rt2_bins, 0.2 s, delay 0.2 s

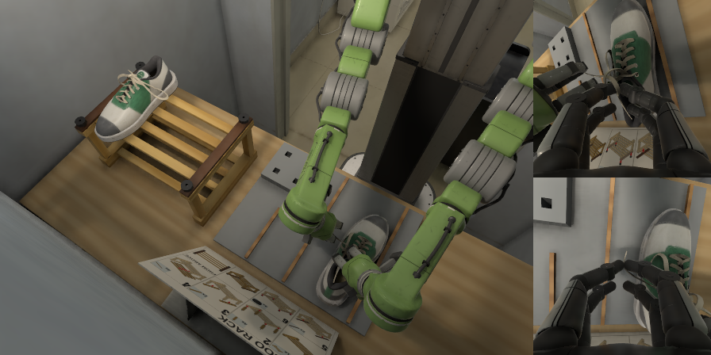R 518 -63 105, -32 9 -94, -11 99 13, 0, tips 18 -4 144, 18 10 144, -18 8 147, -18 -17 146. L 578 39 140, -36 -36 -86, 30 83 -48, 0, tips 18 2 143, 18 -9 144, -18 -16 146, -18 16 146. Base. Camera 880 50 1024, -39 -30 -87, -55 84 -4

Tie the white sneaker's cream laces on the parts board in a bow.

0 128 128 128 128 128 128 255 128 128 128 128 128 128 128 128 128 128 128 128 128 128 128 128 128 128 255 128 128 128 128 128 128 128 128 128 128 128 128 128 128 128
